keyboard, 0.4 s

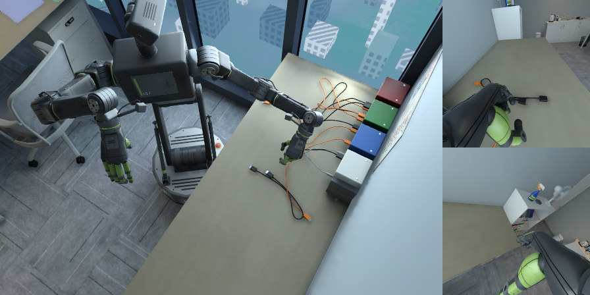R -372 1001 455, 0 100 0, 9 0 -100, 96, tips 15 -12 123, 21 106 124, 4 106 125, -13 107 122, -28 104 102. L 145 1443 668, -50 86 10, 17 -1 99, 19, tips 16 -23 106, 17 -71 108, 6 -43 74, -10 -40 66, -22 -39 59. Base. Camera 1526, -7 89 44, 100 8 0

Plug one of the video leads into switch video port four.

L> a86 f37 s30 e18
